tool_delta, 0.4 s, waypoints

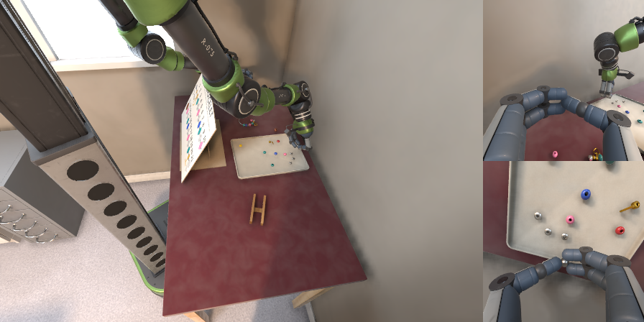R 257 693 657, 2 100 -2, -53 3 85, 2, tips 0 -11 129, 12 7 130, -12 11 131. L 64 540 916, 97 -5 -25, -24 19 -95, 0, tips 0 5 129, 12 -4 130, -12 -4 130. Base. Camera 732, 2 77 64, 100 -2 0

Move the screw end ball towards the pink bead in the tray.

R514532517500499472498t500501499i500500500m500497499 L500500500t500499499i500501499m500501499
